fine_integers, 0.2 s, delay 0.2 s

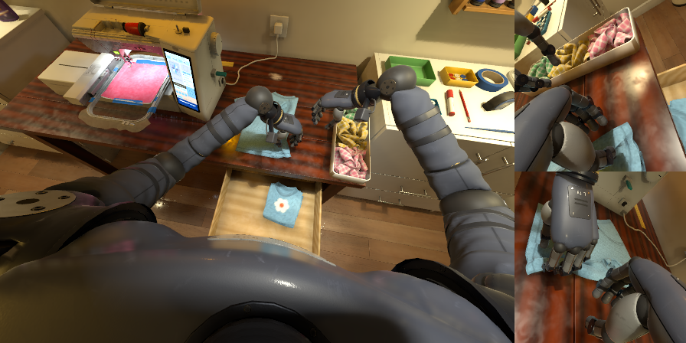R 544 -131 328, 0 0 -100, 46 89 0, 26, tips 15 26 124, 21 67 126, 4 67 125, -13 67 122, -28 69 109. L 482 -26 264, -1 2 -100, -32 95 2, 30, tips 15 -24 124, 21 -69 126, 4 -69 125, -12 -70 122, -28 -72 109. Base. Camera 110 11 802, 41 8 -91, 19 -98 0
54379,-13118,32815,7346,30497,-33,2574,1508,2646,12435,2139,6711,12580,381,6729,12529,-1257,6746,12190,-2755,6894,10921,48188,-2633,26410,5056,-30986,-337,2983,1491,-2434,12420,2072,-6911,12566,386,-6924,12509,-1212,-7011,12176,-2780,-7168,10920,0,0,0

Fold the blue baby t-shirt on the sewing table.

54379,-13115,32814,7346,30502,-21,2551,1485,2613,12464,2126,6641,12606,402,6783,12505,-1220,6782,12196,-2778,6834,10947,47989,-5043,22862,3537,-31192,-503,2995,1506,-2387,12419,2070,-6917,12564,389,-6930,12506,-1210,-7016,12173,-2774,-7145,10922,23,0,-2
